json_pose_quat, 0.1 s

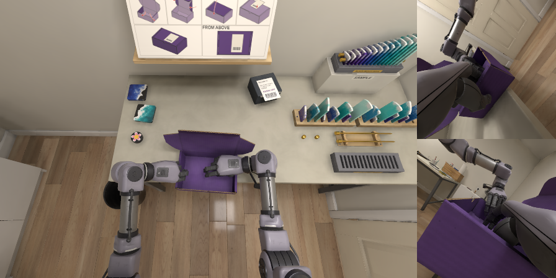R 367 -21 874, -2 53 -85, -3 85 53, 37, tips 16 25 120, 23 76 126, 5 76 125, -11 40 66, -27 38 59. L 370 123 887, 34 -24 -91, 19 96 -18, 8, tips 14 -43 122, 22 -67 125, 5 -65 125, -12 -43 56, -28 -41 51. Base. Head 0 69. Camera 216 0 1661, 36 0 -93, 0 -100 0
{"right": {"position": [0.367, -0.021, 0.874], "rotation": [0.005, 0.015, -0.961, -0.277], "gripper": 0.037, "thumb": [0.016, 0.025, 0.120], "index": [0.023, 0.076, 0.126], "middle": [0.005, 0.076, 0.125], "ring": [-0.011, 0.040, 0.066], "little": [-0.027, 0.038, 0.059]}, "left": {"position": [0.370, 0.123, 0.887], "rotation": [0.184, 0.080, 0.974, -0.107], "gripper": 0.008, "thumb": [0.014, -0.043, 0.122], "index": [0.022, -0.067, 0.125], "middle": [0.005, -0.065, 0.125], "ring": [-0.012, -0.043, 0.056], "little": [-0.028, -0.041, 0.051]}, "base": [0.000, 0.000, 0.000], "head": [-0.001, 1.201]}

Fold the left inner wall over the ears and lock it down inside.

{"right": {"position": [0.363, -0.022, 0.868], "rotation": [0.007, 0.015, -0.961, -0.277], "gripper": 0.056, "thumb": [0.016, 0.006, 0.122], "index": [0.023, 0.077, 0.126], "middle": [0.005, 0.077, 0.126]}, "left": {"position": [0.370, 0.126, 0.887], "rotation": [0.182, 0.081, 0.973, -0.119], "gripper": 0.001, "thumb": [0.018, -0.068, 0.109], "index": [0.021, -0.052, 0.120], "middle": [0.005, -0.049, 0.118], "ring": [-0.012, -0.043, 0.055]}}
